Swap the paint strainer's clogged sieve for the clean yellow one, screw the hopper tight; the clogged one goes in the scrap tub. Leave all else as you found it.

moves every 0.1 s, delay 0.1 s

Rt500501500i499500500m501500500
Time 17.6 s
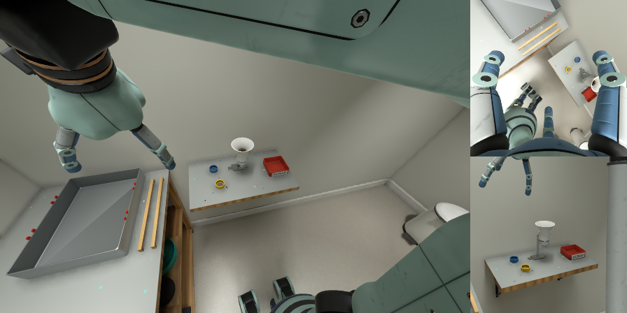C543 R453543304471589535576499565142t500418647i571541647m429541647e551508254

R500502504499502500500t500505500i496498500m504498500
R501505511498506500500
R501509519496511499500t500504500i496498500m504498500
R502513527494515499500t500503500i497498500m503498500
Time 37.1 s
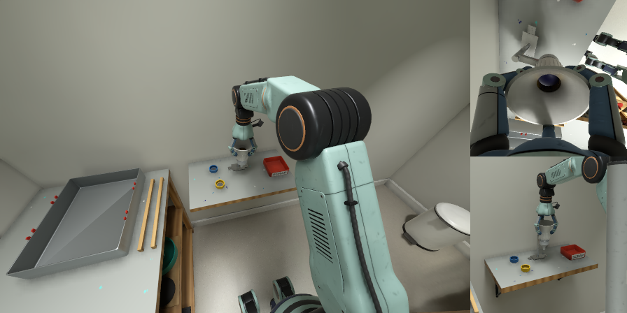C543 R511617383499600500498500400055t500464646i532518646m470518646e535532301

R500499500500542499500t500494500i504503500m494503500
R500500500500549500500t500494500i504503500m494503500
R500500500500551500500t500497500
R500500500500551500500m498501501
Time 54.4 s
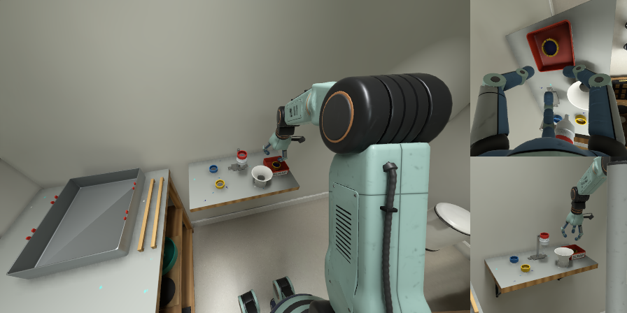C543 R552626390503594534444530422054t500465646i530517647m470517646e549526296

R477477482518500504500
R474477482518500506500
R472478482517500507500
R468479481515499508500
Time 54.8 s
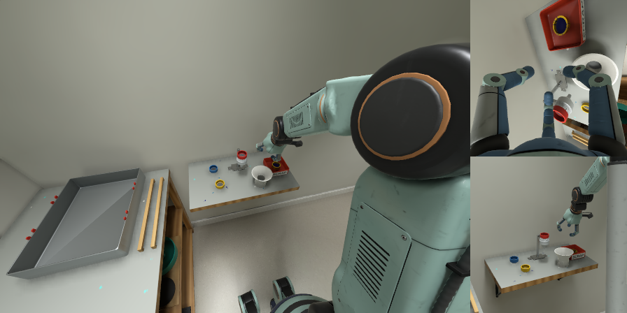C543 R541615383498581558442546433054t500465646i530517647m470517646e547515278

R462479481513499510500
R458481481507499511500
R453484482500499511500
R449490484496498510500
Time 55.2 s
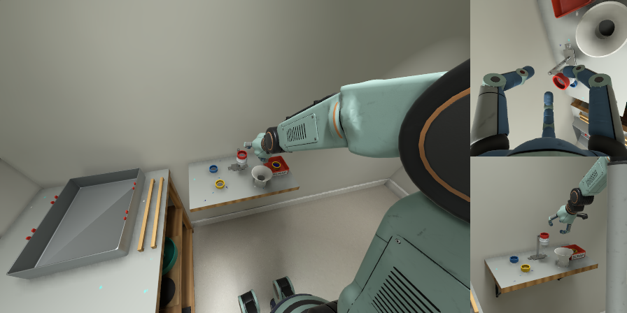C543 R522605375485570569435545439054t500465646i530517647m470517646e546510262

R448497487492498509500
R451504490487499506500
R456511493483499503500
R462518496481500500500
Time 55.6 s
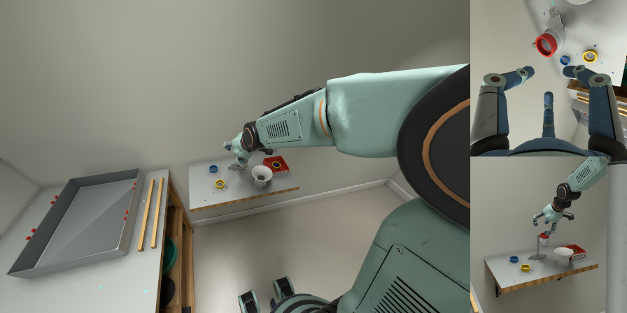C543 R503606370477578559432530433054t500465646i530517647m470517646e545510264

R467522498481500497500
R474526500482500496500
R479530502482500495500
R483533502483500493500
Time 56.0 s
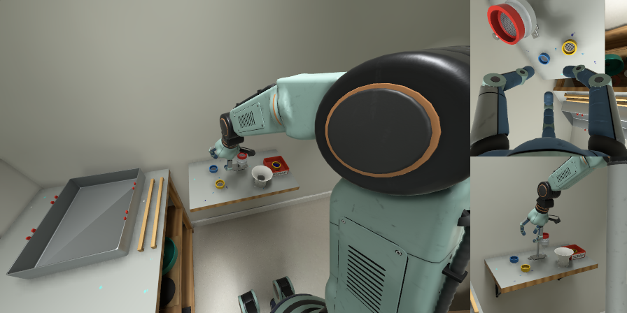C543 R489619369482593531433512427054t500465646i530517647m470517646e535519281

R486535502484501492500
R489538502484501491500
R493541503485501491500
R496538502489501493500
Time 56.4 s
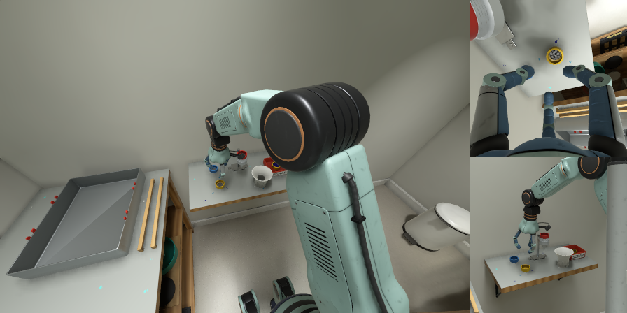C543 R484633369493599510433503426054t500465646i530517647m470517646e527528293

R498532501492500495500
R499524500
R500518500499500499500
R501511500
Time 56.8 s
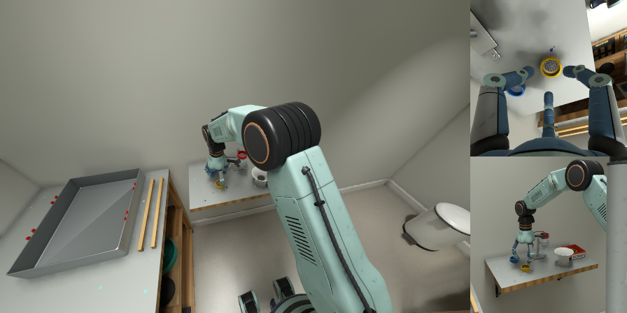C543 R483646369499600500433500426054t500465646i530517647m470517646e521539303

R500506500
hold
hold
hold
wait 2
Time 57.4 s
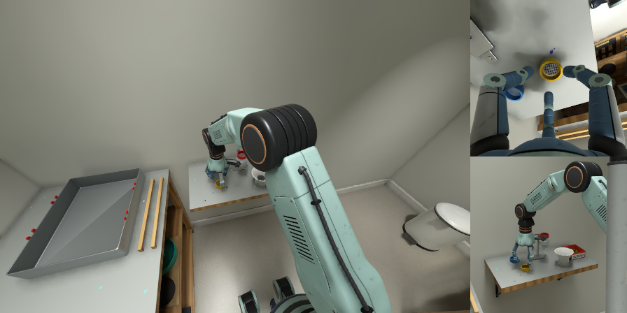C543 R483649369500600500433500426054t500465646i530517647m470517646e520541304

R500509498t500498500i501501500m498501500
R500518496
R500520496
R500517498
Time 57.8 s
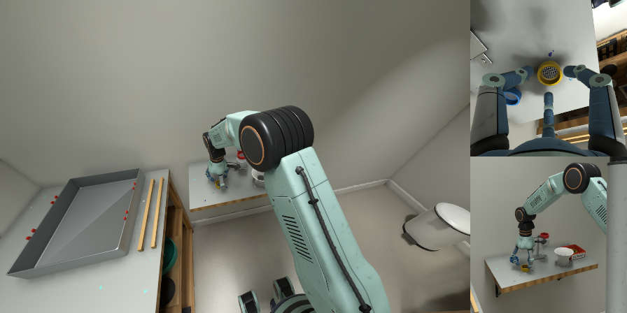C543 R483655368500600500433500426057t500463646i531518647m469518646e519542305

R500511500
R500506500
hold
hold
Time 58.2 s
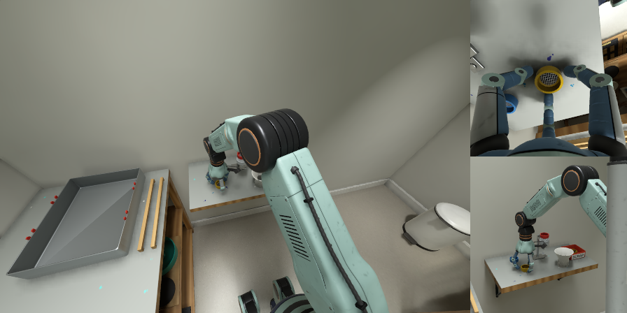C543 R483658368500600500433500426057t500463646i531518647m468518646e519544306

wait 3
R499501500500501500500t500505500i495497500m504498500
R499501500500502500500
Rm504498500
Rt500504500i495497500m504498500
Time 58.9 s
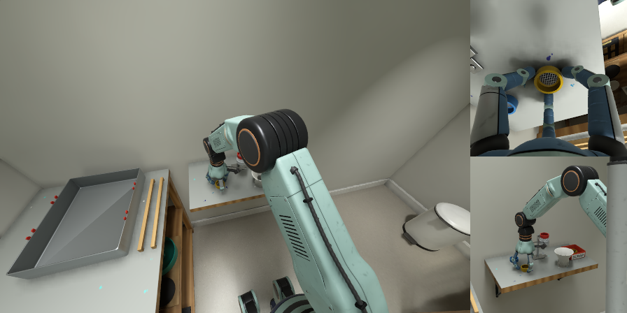C543 R483658368500600500431500427048t500468646i527516647m472517646e519544306

Rt500504500i495497500m504498500
Rt500505500m504498500
Rt500499500i500500499m504497500
Rt500505498i493496497m505497498
R500495500t500510496i487492494m511493495
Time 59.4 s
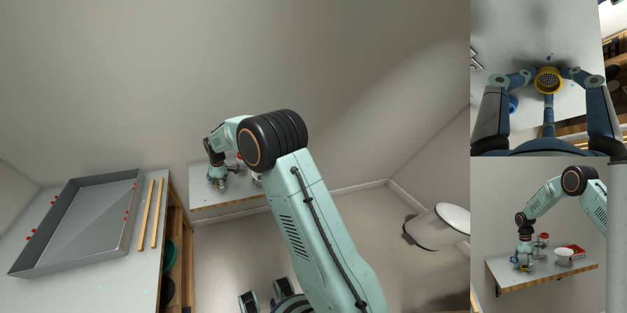C543 R483658368500600500431500427044t500470647i525515647m474515647e519544306

R500489500t500515495i482489492m516491493
R501480501
R501472501500499500500
R502463503500496500500
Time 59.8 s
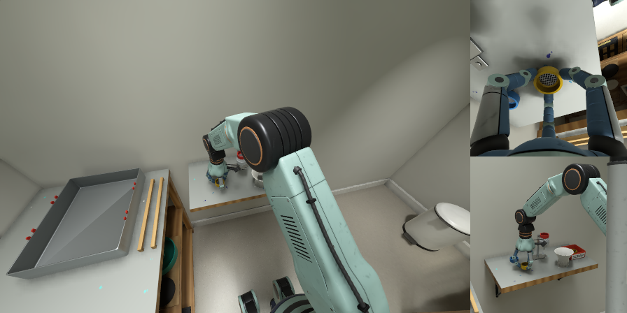C543 R483653368500600500431500427041t500471646i524514646m476514646e520542305

R504456506500494500500
R509453510499493500500
R513453513499493500500
R518456516500492500500
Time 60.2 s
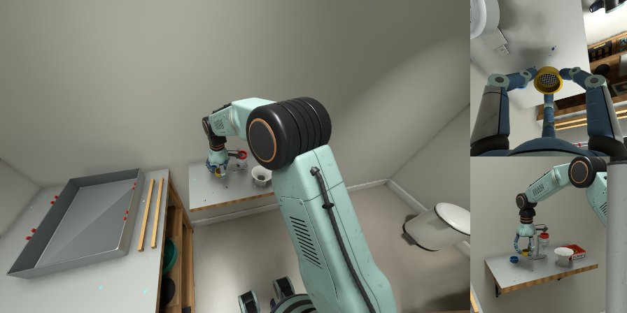C543 R486632371499600500438500421041t500471646i524515646m476514646e525535300

R522458518500492500500
R528463518500492500500
R531469517500493500500
R531476514500494500500
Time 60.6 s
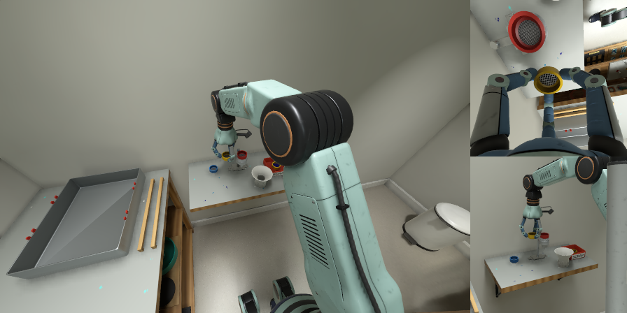C543 R497615379499600500448500414041t500471646i524515646m476514646e530532300

R529483510500495500500
R525491507500497500500i484488493
R520498504
R511506501500499499500
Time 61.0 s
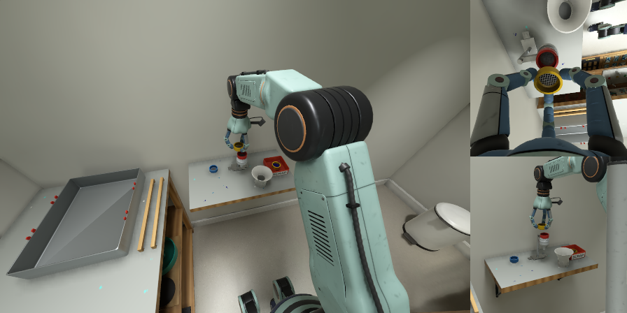C543 R509608383499600500454500411041t500471646i524514646m476514646e535531300

R503511500
R499510500
R499507500
hold
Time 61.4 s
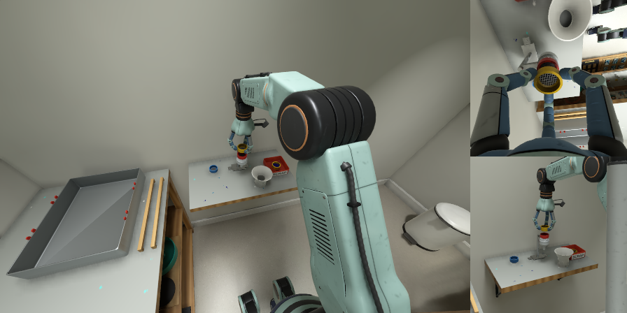C543 R511612383499600500454500411041t500471646i524514646m476514646e535531301

R500502500
hold
hold
hold
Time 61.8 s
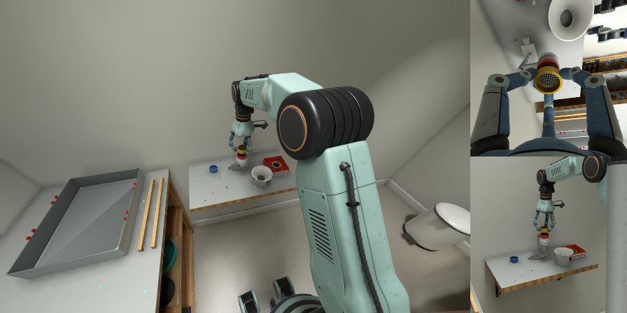C543 R511613383499600500454500411041t500471646i524514646m476514646e535532301

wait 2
R500501500
R501503500
R501505500
R500505500
R500505501
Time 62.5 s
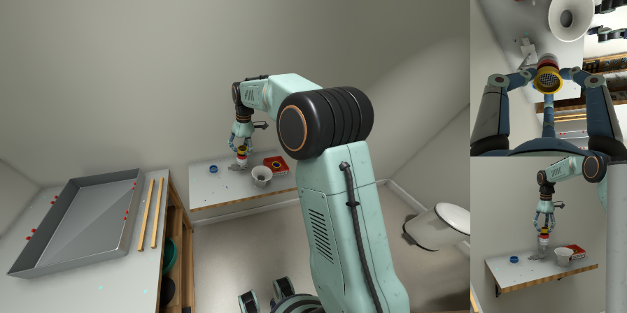C543 R511615383499600500454500411041t500471646i524514646m476514646e535532301

R500504501
R500504500
R500505499
R500505500
